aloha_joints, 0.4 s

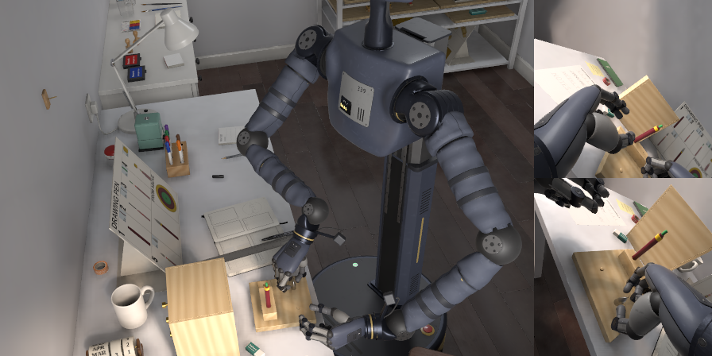R joints 47 5 -97 91 5 -78 87, 424 113 28, 7 1 -100, 98 21 7, 13, tips 17 27 106, 17 67 108, 7 44 74, -10 40 66, -21 39 60. L joints 17 59 -70 81 52 48 92, 478 264 99, 34 -94 0, -94 -34 0, 30, tips 15 -24 124, 24 -69 125, 6 -69 125, -10 -40 66, -22 -39 60. Torso joints 736. Base. Camera 1016 1018 1268, -40 -67 -62, -83 55 -6
[0.302, 1.030, -1.225, 1.413, 0.915, 0.830, 1.608, 0.31, 0.015, -0.024, 0.124, 0.024, -0.069, 0.125, 0.006, -0.069, 0.125, -0.010, -0.040, 0.066, -0.022, -0.039, 0.060, 0.822, 0.081, -1.695, 1.591, 0.094, -1.363, 1.527, 0.13, 0.017, 0.027, 0.106, 0.017, 0.067, 0.108, 0.007, 0.044, 0.074, -0.010, 0.040, 0.066, -0.021, 0.039, 0.060, 0.736, 0.000, 0.000, 0.000]

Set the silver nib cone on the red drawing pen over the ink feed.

[0.302, 1.030, -1.225, 1.412, 0.915, 0.830, 1.609, 0.32, 0.015, -0.024, 0.124, 0.023, -0.069, 0.126, 0.007, -0.069, 0.126, -0.010, -0.041, 0.066, -0.021, -0.039, 0.060, 0.804, 0.080, -1.703, 1.564, 0.074, -1.337, 1.535, 0.13, 0.017, 0.027, 0.106, 0.017, 0.067, 0.108, 0.006, 0.044, 0.074, -0.010, 0.040, 0.066, -0.021, 0.039, 0.059, 0.737, 0.000, 0.000, 0.000]
